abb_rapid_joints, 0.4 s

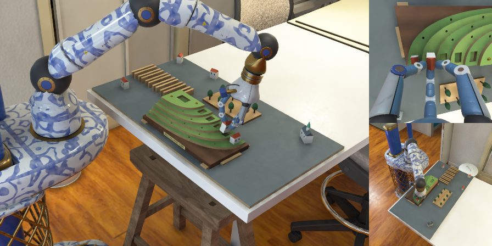R joints 41 46 1 67 -1 82 -97, 449 -335 82, -20 17 -97, 55 84 4, 11, tips 0 -16 146, 15 10 146, -5 3 146. Torso joints 583. Base. Camera -448 -1133 864, 55 62 -55, 76 -65 4
MoveAbsJ [41.2,46.2,0.8,67.3,-0.5,81.6,-97.4], vmax, fine, tool0;
g_MoveTo 10.8;
Set_thumb [0.0,-16.5,145.9];
Set_index [15.4,9.8,146.2];
Set_middle [-4.9,2.6,146.1];
Set_torso [582.8];
Set_base [0.0,0.0,0.0];

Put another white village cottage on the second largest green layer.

MoveAbsJ [42.4,45.2,2.2,68.8,0.3,79.3,-100.6], vmax, fine, tool0;
g_MoveTo 0.0;
Set_thumb [0.0,-12.9,144.3];
Set_index [11.4,4.8,144.2];
Set_middle [-1.9,0.6,144.1];
